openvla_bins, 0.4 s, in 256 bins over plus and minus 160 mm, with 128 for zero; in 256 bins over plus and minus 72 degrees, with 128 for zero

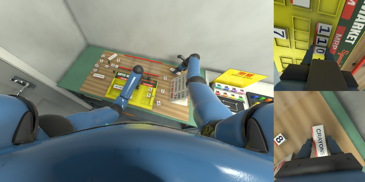R 391 -207 925, -26 22 94, 65 -68 34, 54. L 9 -46 841, 0 44 90, 28 -86 42, 39. Base. Camera 1591, 0 -44 -90

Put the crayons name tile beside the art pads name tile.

128 128 129 128 128 128 81 128 128 130 128 128 128 81 128 128 128
